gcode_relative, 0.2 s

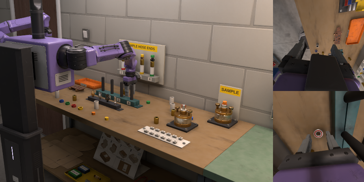R 628 -191 40, 0 0 -100, -99 15 0, 50. L 419 386 307, 0 0 -100, 89 -46 0, 94. Base. Camera -957 -1215 646, 81 50 -30, 53 -85 2

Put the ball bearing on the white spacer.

T1 G91 G1 X0.7 Y0.0 Z-14.3
